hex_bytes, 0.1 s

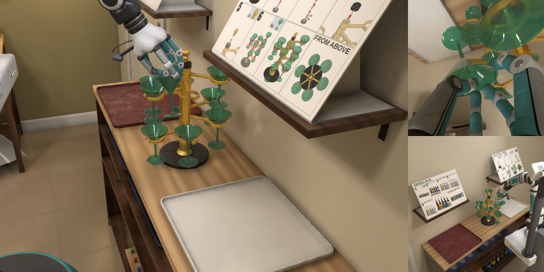R -73 385 1042, 57 82 5, 64 -48 60, 13, tips 0 -6 145, 44 -14 147, 11 15 147, -11 15 147, -44 -15 147. Base. Camera 1587, 2 49 87, 100 -4 0

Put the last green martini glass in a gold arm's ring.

7FC7FF802800800800EB8800800800800800800800800800800800800800800800800800800
